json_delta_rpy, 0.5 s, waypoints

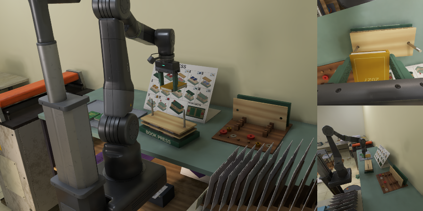R 436 35 273, 0 -1 -100, 16 99 -1, 73. Base. Camera -685 -765 760, 73 56 -39, 59 -81 -7

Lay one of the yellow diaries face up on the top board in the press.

{"arm": {"position": {"x": -0.3, "y": 0.6, "z": -117.3}, "rotation": {"roll": 0.1, "pitch": -0.4, "yaw": 0.0}, "grip": 0.58}, "base": {"forward": 0.0, "left": 0.1, "turn_left": 0.0}}
